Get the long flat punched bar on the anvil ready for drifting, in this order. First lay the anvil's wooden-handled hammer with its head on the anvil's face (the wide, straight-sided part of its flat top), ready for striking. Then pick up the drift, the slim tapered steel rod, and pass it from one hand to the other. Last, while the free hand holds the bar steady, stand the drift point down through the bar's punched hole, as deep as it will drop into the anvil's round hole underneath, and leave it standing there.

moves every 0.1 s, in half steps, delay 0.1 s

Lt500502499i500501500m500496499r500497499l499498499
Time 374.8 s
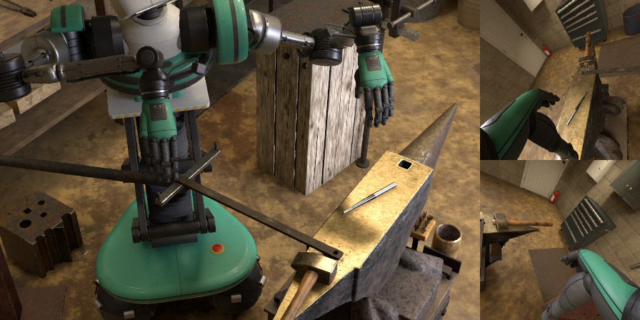C540 R458752554500600501516501401096t515488623i521606624m504606625r487607622l472604602e369716583 L573758606500600499483501599096t515512623i521394624m504394625r487393622l472396602e558767691

Lt499511495m500488498r499486495l497494496
Lt499514494i500501500
Lt499511495i500504501m500491498r499490496l497495496
Li500505501m500496499l498495496
Li500505501
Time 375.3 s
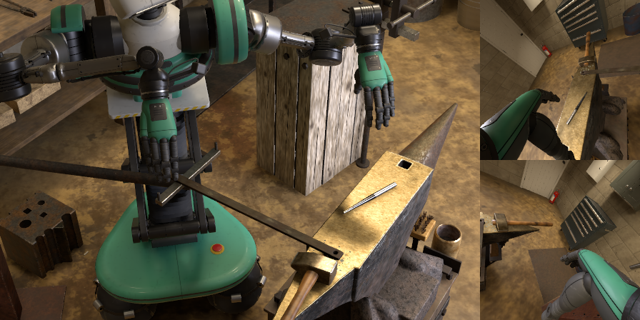C540 R458752554500600501516501401096t515488623i521606624m504606625r487607622l472604602e369716583 L573758606500600499483501599096t514525617i521399625m504381623r486379617l469391599e558767691

Li500504500
Li500504500l498495496
Li500505500
Li500506500
Li500505500
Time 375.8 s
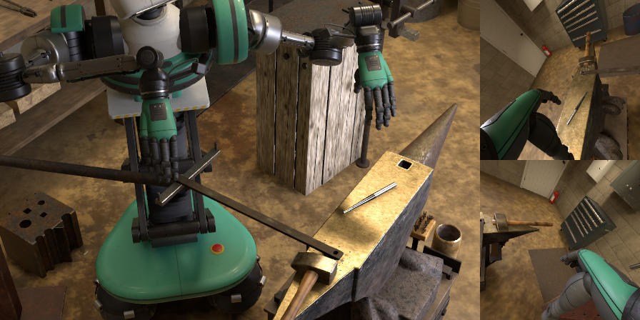C540 R458752554500600501516501401096t515488623i521606624m504606625r487607622l472604602e369716583 L573758606500600499483501599096t514526617i521406625m504380623r486379616l467386595e558767691

hold
hold
L493506483500498500500
L486514465500494500500
L476520447500490500500
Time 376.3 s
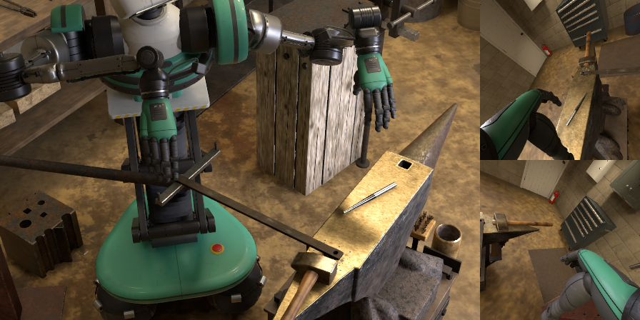C540 R458752554500600501516501401096t515488623i521606624m504606625r487607622l472604602e369716583 L572759603500600499481501598096t514526617i521409625m504380623r486379616l467386595e558766690

L471526434500488500500
L466530420499486498500
L463530413497484499500
L461524410497484499500
L461518405498484501500
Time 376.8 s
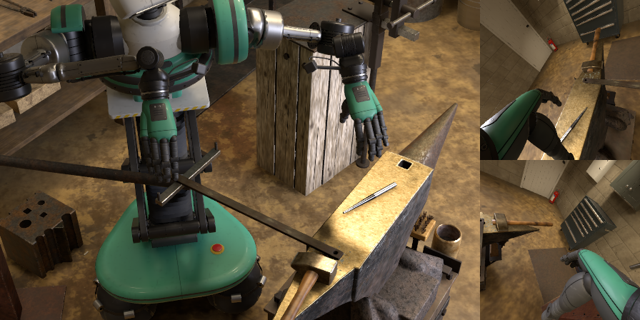C540 R458752554500600501516501401096t515488623i521606624m504606625r487607622l472604602e369716583 L563767582500600500469500595096t514526617i521409625m504380623r486379616l467386595e565752683

L460512404498482501500
L461506405497482499500e502350424
L462498407499482498500e484364411
L459492406498482501500
L458486405498482501500
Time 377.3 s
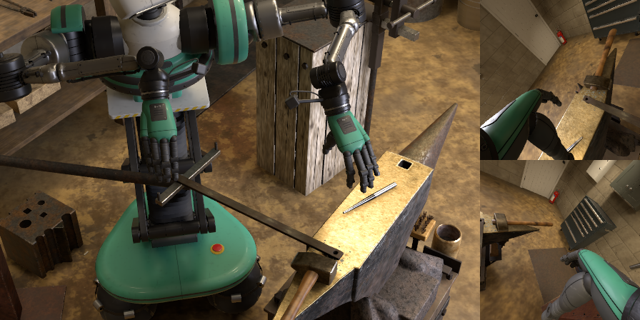C540 R458752554500600500516501401096t515488623i521606624m504606625r487607622l472604602e369716583 L553768557500600501453500588096t514526617i521409625m504380623r486379616l467386595e564716661

L458484405498484501500
L458482405497484499500
L459484406497482499500
L461484410498482501500
L463484413498484501500e445508414
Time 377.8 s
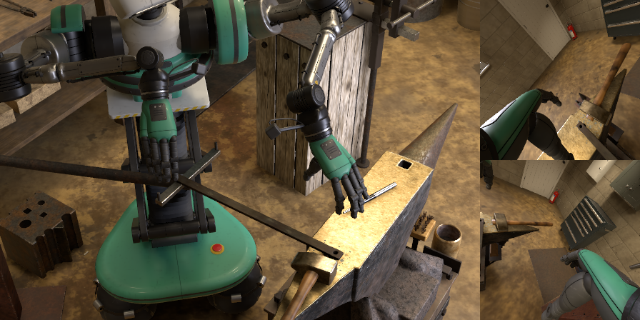C540 R458752554500600501516501401096t515488623i521606624m504606625r487607622l472604602e369716583 L542765532500600500440500580096t514526617i521409625m504380623r486379616l467386595e548703634

L467486425500488500500e455526424
L472490435500488500500e459532436
L477490449497490499500e472542447
L483494459497492499500e489564458
Re500502500 L495496478e497554474
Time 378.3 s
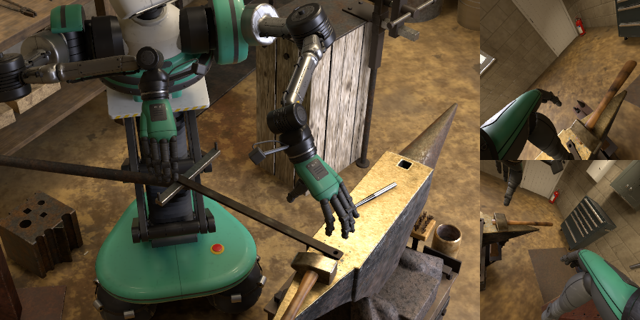C540 R458752554500600501516501401096t515488623i521606624m504606625r487607622l472604602e369716583 L534762515500600500432500573096t514526617i521409625m504380623r486379616l467386595e539714617

L502500495500498500500
hold
R499498503
hold
hold
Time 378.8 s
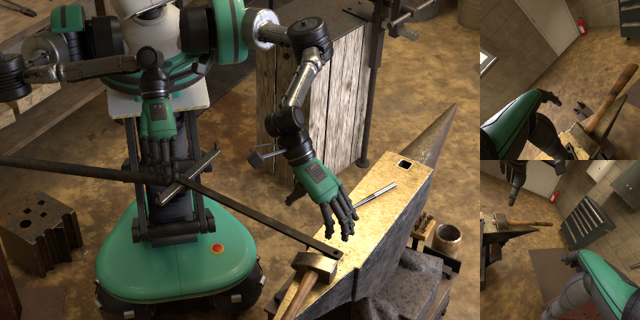C540 R458752554500600501516501401096t515488623i521606624m504606625r487607622l472604602e369716583 L534762514500600500432500573096t514526617i521409625m504380623r486379616l467386595e539717616

R500504500 L502504499
R499518498e501524493 L501520497e503510496
R501538497e502548483 L499540498502500499500e502520495
R500554496503500501500e504566478 L498556496e505526493
R500556496e502568478 L500560496e504526495
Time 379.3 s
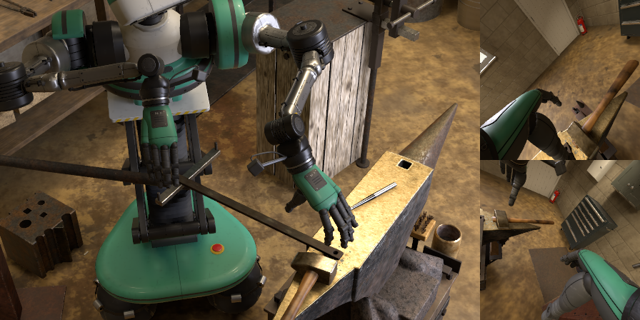C540 R458760553499600502516502401096t515488623i521606624m504606625r487607622l472604602e370725580 L535770514500600501432500573096t514526617i521409625m504380623r486379616l467386595e539721615

R499546498e501558481 L499548498e505522497
R501538502e502552483 L499536503501500502500e505524497
R499530503e503544485 L500526504e506522499
R500528504e502544483 L499526503e507520501
R499524503e504544482 L499522503497500499500e505518502
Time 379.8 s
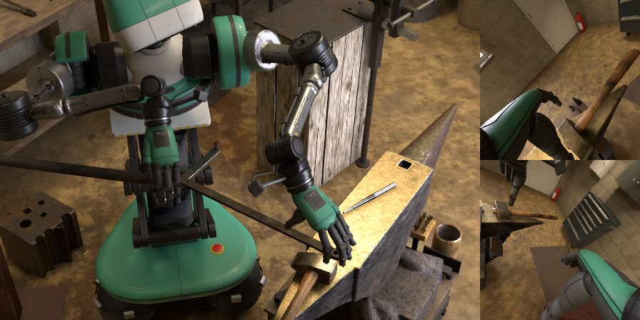C540 R458771553499600502516502401096t515488623i521606624m504606625r487607622l472604602e370739575 L535781514500600501431499573096t514526617i521409625m504380623r486379616l467386595e541727614

R499510503497500499500e506534486 L497506504e503510505
R500496504 L497494504e498498505
hold
hold
hold
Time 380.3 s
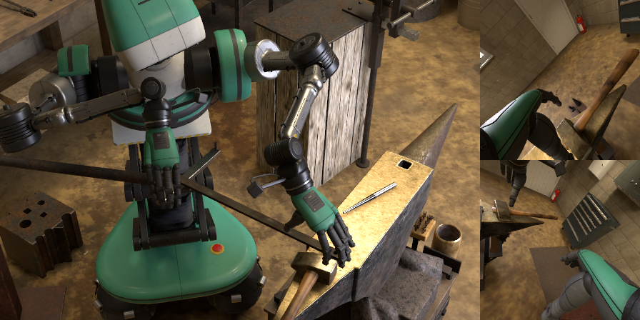C540 R458771554500600500517500401096t515488623i521606624m504606625r487607622l472604602e371743574 L534781514500600500431500573096t514526617i521409625m504380623r486379616l467386595e541727615

R499504498 L501508497
L499526498500502500500e510518497
L498546501500504500500e519534497
L499564503500504500500e522544495
L500568500500504500500e516540491
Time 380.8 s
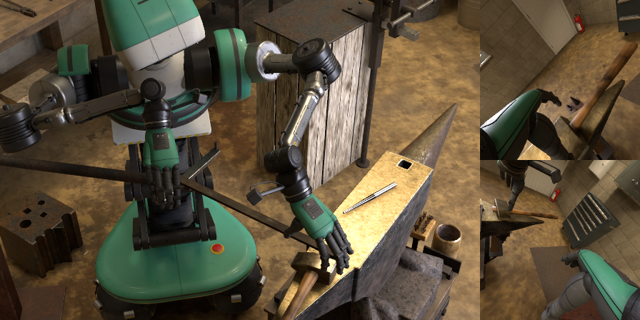C540 R458772554500600500516500401096t515488623i521606624m504606625r487607622l472604602e371743574 L534790514500600500433500574096t514526617i521409625m504380623r486379616l467386595e544733615

R500500500 L500562500e510530493
L498554501
L499544503
L498532501
L500518500
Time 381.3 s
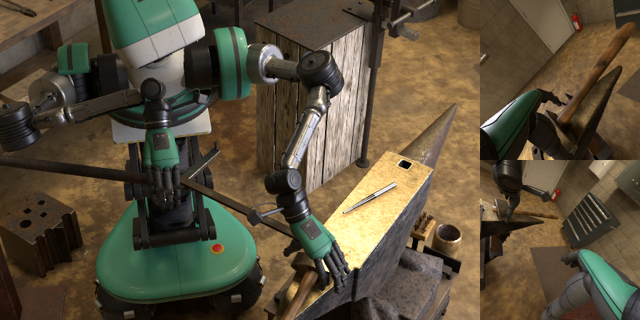C540 R458772554500600501516501401096t515488623i521606624m504606625r487607622l472604602e370743574 L534804514500600500434500575096t514526617i521409625m504380623r486379616l467386595e546739613

hold
hold
hold
hold
hold
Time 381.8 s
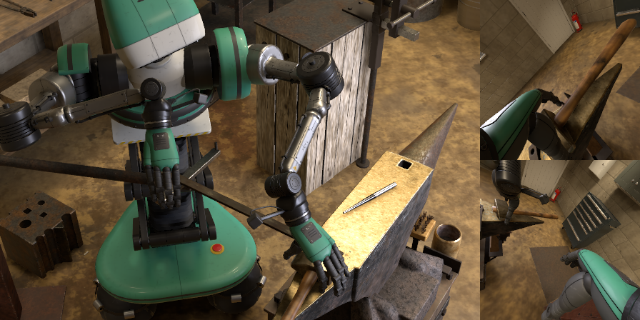C540 R458772554500600500516500401096t515488623i521606624m504606625r487607622l472604602e370743574 L534805514500600500434500575096t514526617i521409625m504380623r486379616l467386595e546739613

L499500503
hold
L499504503
hold
L500504500
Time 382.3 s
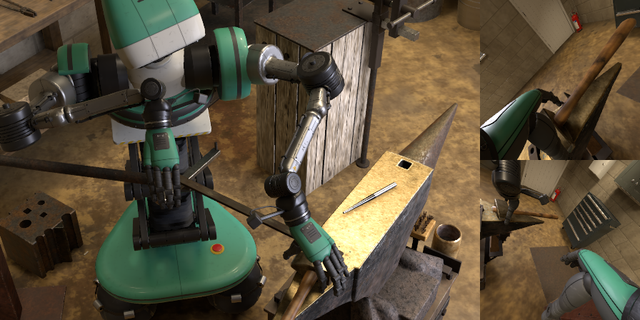C540 R458772554500600500516500401096t515488623i521606624m504606625r487607622l472604602e370743574 L534805515500600500434500575096t514526617i521409625m504380623r486379616l467386595e546739613

hold
hold
hold
L501504502
L502508504
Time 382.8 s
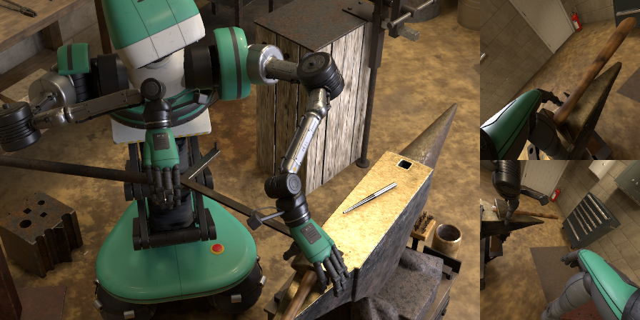C540 R458772554500600500516500401096t515488623i521606624m504606625r487607622l472604602e370743574 L534806514500600500434500575096t514526617i521409625m504380623r486379616l467386595e546740613

hold
hold
hold
Lt500496502i500514500m500514503r501513505l504507505
Lt501486506i501512501m500517504r500517506l503508506
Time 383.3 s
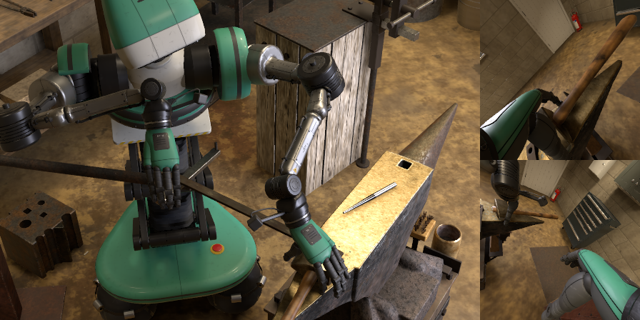C540 R458772554500600500516500401096t515488623i521606624m504606625r487607622l472604602e370743574 L534807515500600500434500575096t514525617i521410625m504382623r486381617l468387596e546740613

Lt503481507i500499500m499517504r499517506l501513508
Lt504475507m498516503r497517504l496515508
L500502500t504465506i500499499m499517501r497518503l496515507
Lt499500500i500515500m500517500r498518502l497515506
Li502511502m501517499r500517501l498516505
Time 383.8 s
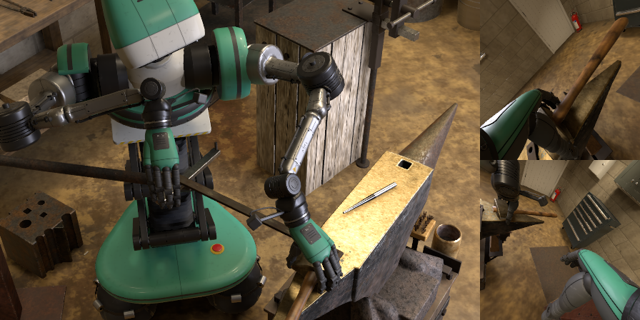C540 R458772554500600500516500401096t515488623i521606624m504606625r487607622l472604602e370743574 L534806515500600500434500575080t522507624i521417625m503407628r482405624l464408608e546740613

Lt496489500i501517498m501517498r501517500l499516504
Lt498475503i502517497m501517498r502517500l500516503
Lt499468504i501517496m501517497r503517499l501516502
Lt496471504i501516496l502516501
Lt493472504i500516496r504515499l503515501
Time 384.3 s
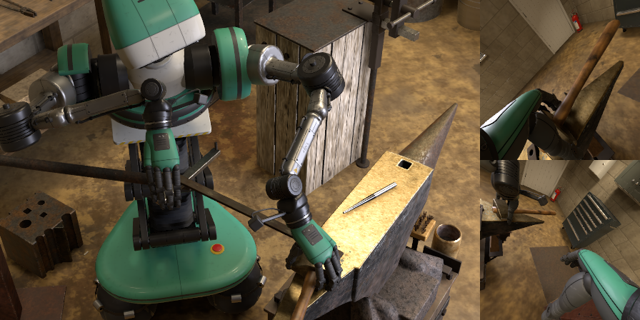C540 R458772553500600501516501401096t515488623i521606624m504606625r487607622l472604602e371743574 L535806514501600500434501575077t527512622i524429625m504412627r482413625l461423612e546740613

Lt490472504m500516498l504511501
R499498503 L492496506t489471504r503513499l504507501
L492488506t488472504m500515498l505507501
L494474506
L494462506
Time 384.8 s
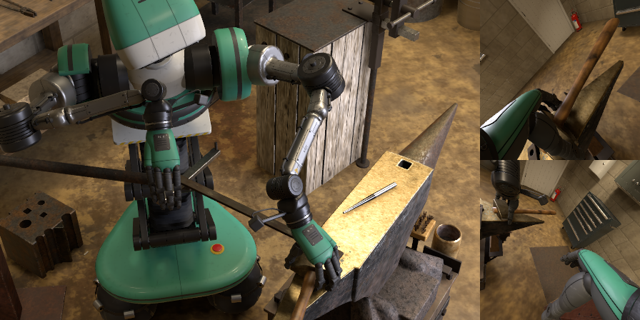C540 R458772553500600501516501401096t515488623i521606624m504606625r487607622l472604602e371743574 L535806514500600501434499575078t527514622i525430625m504411628r483414625l460424612e546739613

L493462504
hold
L498480501
hold
hold
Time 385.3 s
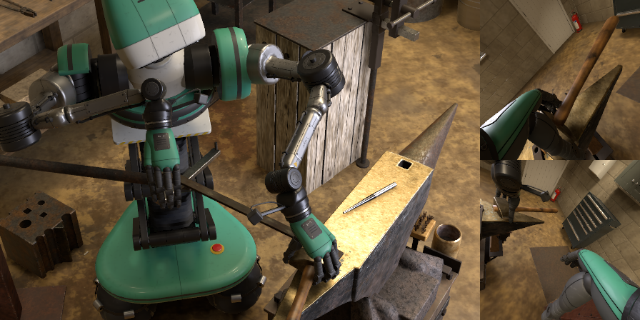C540 R458772553500600501516501401096t515488623i521606624m504606625r487607622l472604602e371743574 L534802515500600500434500575070t527514622i525430625m504427625r483414625l460424612e546738614

R497498504 L500474504
L505460509499496498500
L519458524499490498500
L539470543502484499500
L554480555502478499500
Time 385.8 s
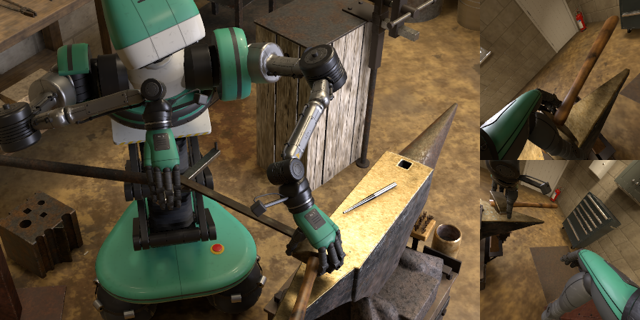C540 R458772553500600501516501401096t515488623i521606624m504606625r487607622l472604602e371743574 L539796519500600500429500570070t528514622i525430625m504427625r483414625l460424612e549735618

R499498503 L558486562500476500500
L559488564500476500500e536506551
L560488565502476499500
L559490564502476499500
L558486562502476499500
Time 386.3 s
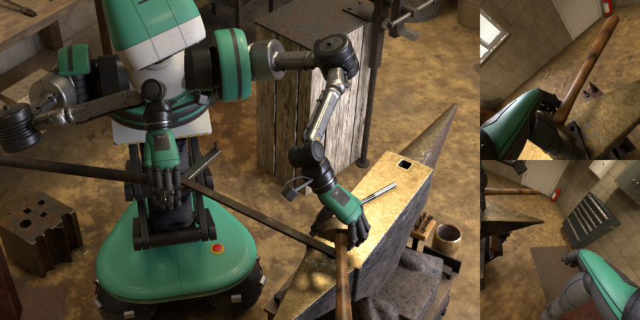C540 R458772553500600501516501401096t515488623i521606624m504606625r487607622l472604602e371743574 L556795535500600499415500552070t528514622i525430625m504427625r483414625l460424612e558737632

L555490561502476499500
L549494553502480499500
L537510539502486499500
L522522524502490499500
L509524513
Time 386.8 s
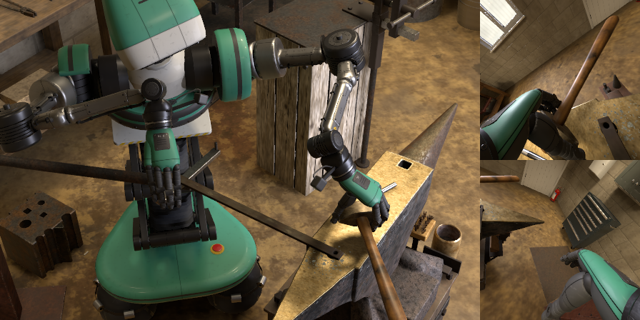C540 R458772554500600501516501401096t515488623i521606624m504606625r487607622l472604602e371743574 L568799548500600500407500538070t527514622i525430625m504427625r483414625l460424612e563741641

L500518504
L496506502
hold
hold
hold
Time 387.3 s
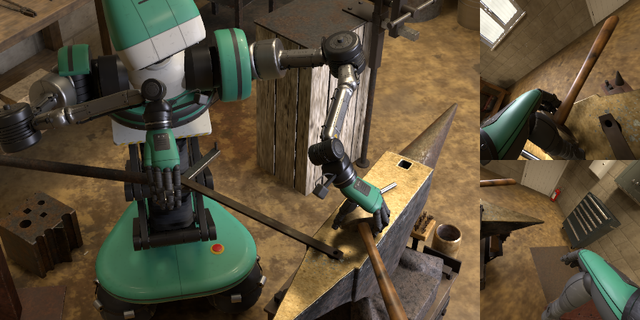C540 R458772553500600501516501401096t515488623i521606624m504606625r487607622l472604602e371743574 L568803548500600500407500537070t528514622i525430625m504427625r483414625l460424612e563741641

hold
L499488503
L497486504
hold
hold
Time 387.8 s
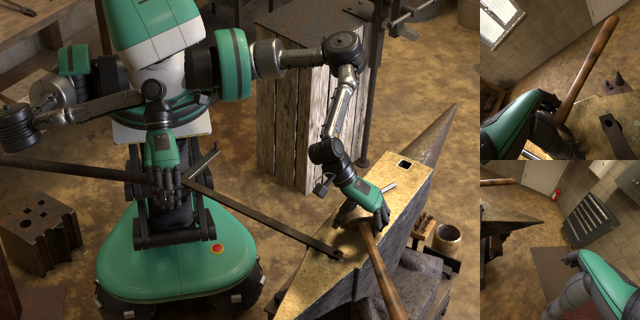C540 R458772553500600501516501401096t515488623i521606624m504606625r487607622l472604602e371743574 L568802548500600500407500537070t528514622i525430625m504427625r483414625l460424612e563741641

hold
hold
L498496501
L498500501
L499500503
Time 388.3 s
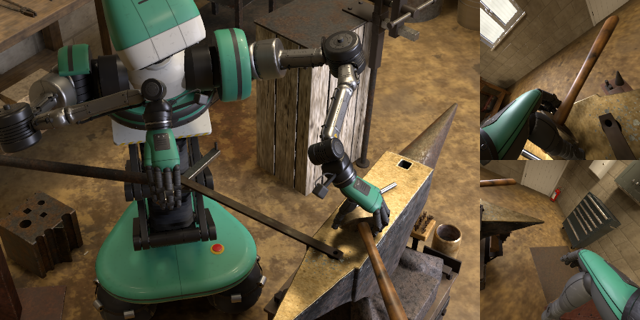C540 R458772553500600501516501401096t515488623i521606624m504606625r487607622l472604602e371743574 L568804548500600501407500537070t528514622i525430625m504427625r483414625l460424612e563742641

L498498501
L496496502
L496496502
L497496504
L499496503
